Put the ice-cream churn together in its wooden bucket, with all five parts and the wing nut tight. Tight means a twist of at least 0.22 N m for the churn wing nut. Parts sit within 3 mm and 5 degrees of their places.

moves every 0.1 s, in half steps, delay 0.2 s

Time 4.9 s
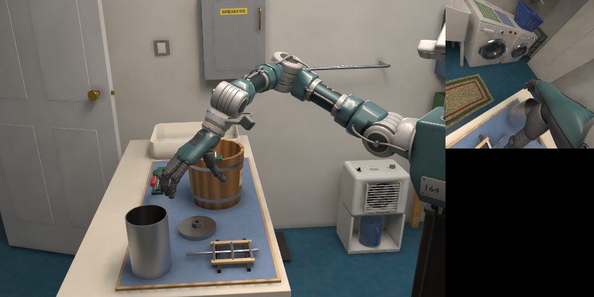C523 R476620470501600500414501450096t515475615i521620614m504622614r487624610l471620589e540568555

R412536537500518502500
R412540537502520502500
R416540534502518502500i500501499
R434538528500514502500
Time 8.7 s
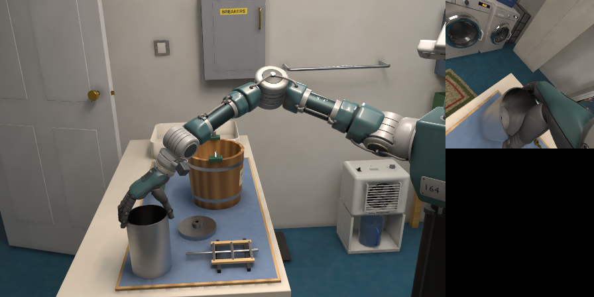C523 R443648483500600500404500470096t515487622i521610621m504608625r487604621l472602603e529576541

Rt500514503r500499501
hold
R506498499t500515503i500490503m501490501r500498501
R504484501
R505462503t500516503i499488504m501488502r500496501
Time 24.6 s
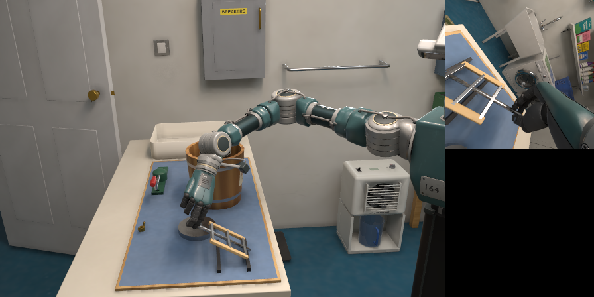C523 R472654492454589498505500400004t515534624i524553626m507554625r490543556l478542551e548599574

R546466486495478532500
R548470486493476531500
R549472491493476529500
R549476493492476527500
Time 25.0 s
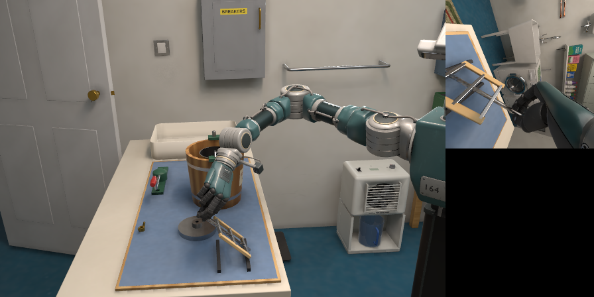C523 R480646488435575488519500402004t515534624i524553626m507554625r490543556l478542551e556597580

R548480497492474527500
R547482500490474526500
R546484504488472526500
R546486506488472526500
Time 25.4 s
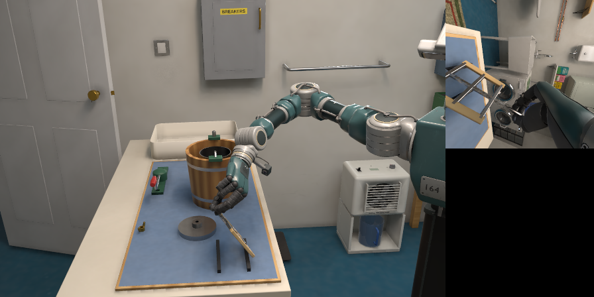C523 R489641486425560472535500406004t515534624i524553626m507554625r490543556l478542551e565598585

R545488510488472526500
R544490514486472524500
R541492518485470521500
R537496519485470521500
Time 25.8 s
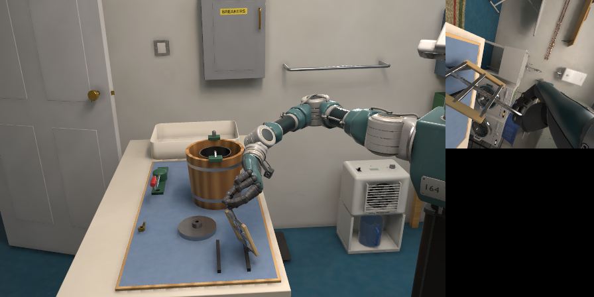C523 R498638487422543453552500414004t515534625i524553626m507554625r490543556l478542551e576611590

R534496524485470521500
R529496527483472519500e534586479
R525494526484474517500e524580475
R519492523487478513500e511558478
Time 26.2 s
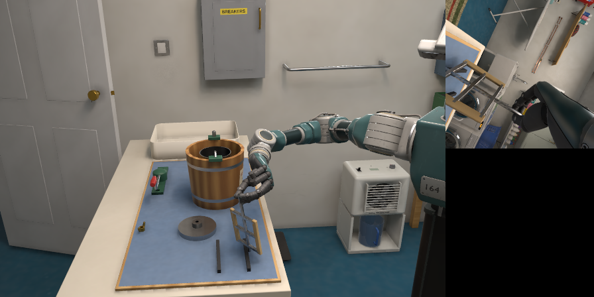C523 R506636491429525434568500427004t515534625i524553626m507554625r490543556l478542551e586628589

R514474518494486507500
R511450513e497508495
R510420509e487502495
R508400508
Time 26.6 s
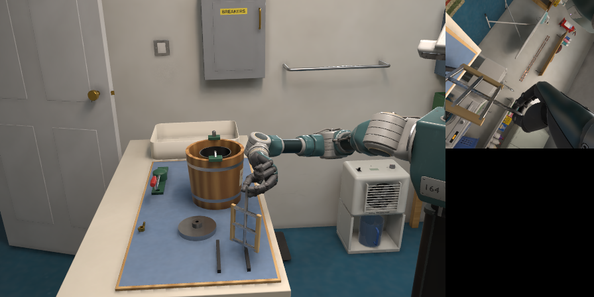C523 R510633495438511422578500437004t515534624i524553626m507554625r490543556l478542551e590640585

R505388503
R504388501
R502386500
R502390500
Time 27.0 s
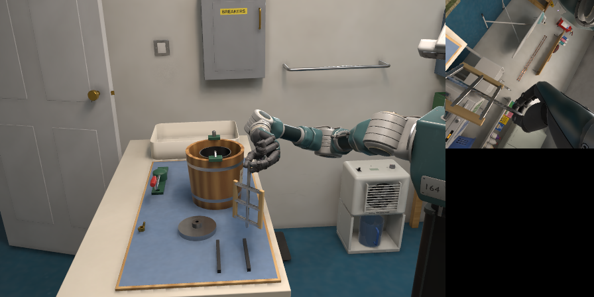C523 R512614497438512422578501438004t515534624i524553626m507554625r490543556l478542551e585637585

R502402498
R503422497t502513496
R502454498
R502482498
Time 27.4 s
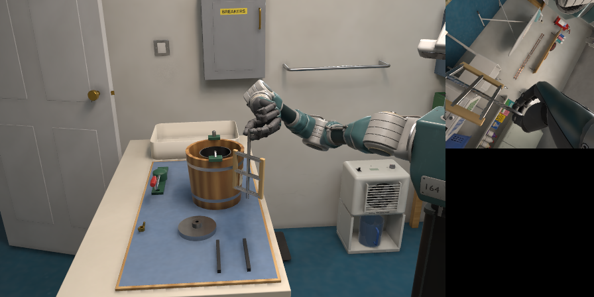C523 R512593497438513422578501438004t515534624i524553626m507554625r490543556l478542551e576629586

hold
hold
hold
hold
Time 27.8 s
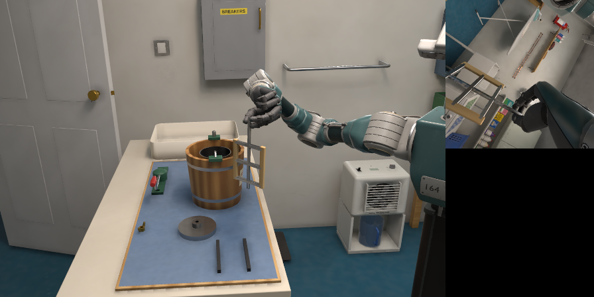C523 R512587497438513422578501438004t515534625i524553626m507554625r490543556l478542551e573627585

R500502498
R501502496
hold
hold
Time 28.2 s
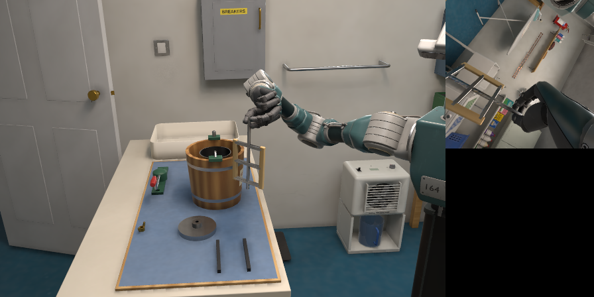C523 R512587497438512422578501438004t515534625i524553626m507554625r490543556l478542551e573627585

hold
B500500498
B499499491
B498497481
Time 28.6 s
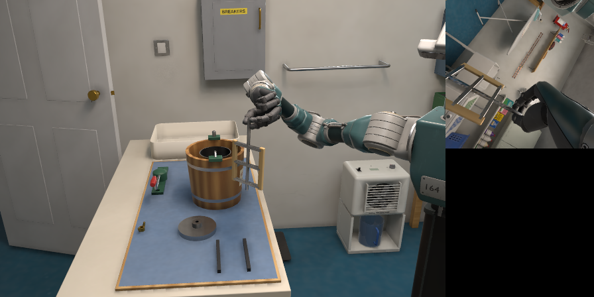C523 R512587497438512422578500438004t515534625i524553626m507554625r490543556l478542551e573627585

B497495471
B496494462
B495493453
B495491444
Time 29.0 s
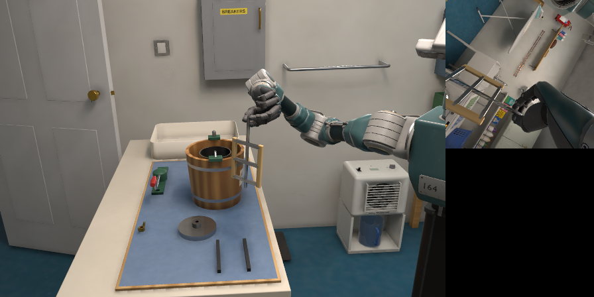C523 R512587504435512425576501434004t515534625i524553626m507554625r490543556l478542551e577627590

B494490437
B493489431
B492489425
B491488420
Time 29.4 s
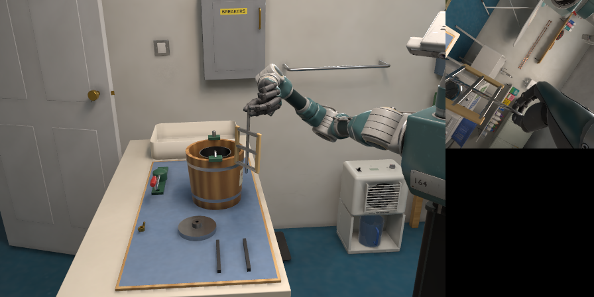C523 R514587528424512436565501424004t515534625i524553626m507554625r490543556l478542551e592627603

B491488417
B491487415
B491487413
B491487413
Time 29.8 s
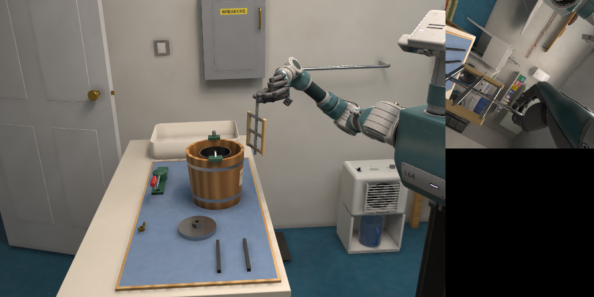C523 R524587561412512454546501411004t515534625i524553626m507554625r490543556l478542551e616627617

B491487415
B491487418
B492488421
B492489425
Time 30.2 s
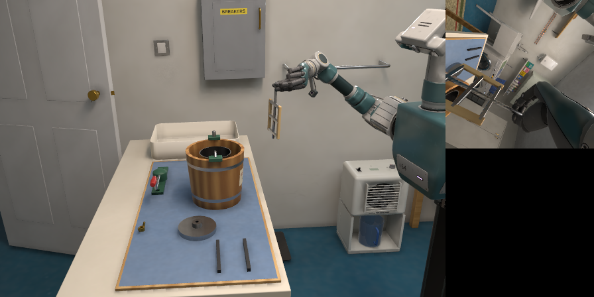C523 R544587595403512477523500403004t515534625i524553626m507554625r490543556l478542551e647627627

B493490431
B493491438
B494492446
B495493454
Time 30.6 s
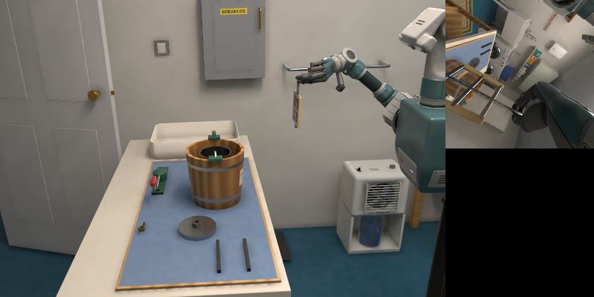C523 R567587620401512498502501400004t515534625i524553626m507554625r490543556l478542551e674627629

B497494463
B498495472
B499497482
B499499492
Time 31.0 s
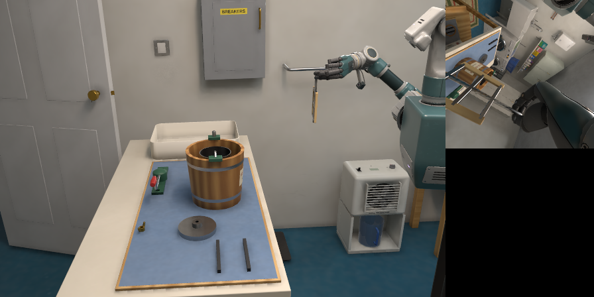C523 R585587633401512512488501401004t515534625i524553626m507554625r490543556l478542551e692627627

hold
hold
hold
hold
